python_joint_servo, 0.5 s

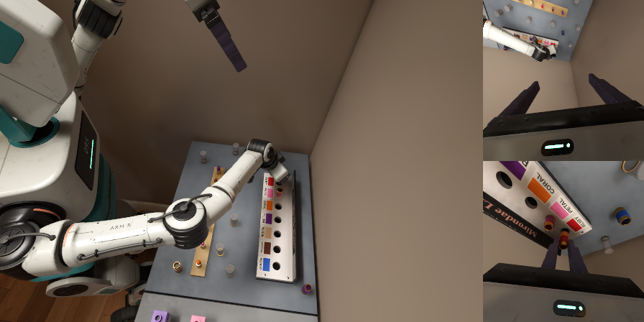R joints 91 8 -102 52 -98 55 -147, 714 -40 77, 48 14 -87, -28 96 0, 23. L joints 139 -3 -85 35 98 -108 40, 533 39 550, 50 0 -87, 0 100 0, 128. Torso joints 316. Base. Camera 383 -514 858, 21 58 -79, 96 -28 5
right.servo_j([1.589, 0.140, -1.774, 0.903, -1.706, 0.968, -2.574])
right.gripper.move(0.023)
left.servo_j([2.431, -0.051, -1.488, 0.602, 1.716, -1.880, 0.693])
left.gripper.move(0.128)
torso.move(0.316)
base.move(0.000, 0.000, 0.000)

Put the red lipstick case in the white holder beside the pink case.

right.servo_j([1.557, 0.131, -1.785, 0.887, -1.722, 0.938, -2.570])
right.gripper.move(0.000)
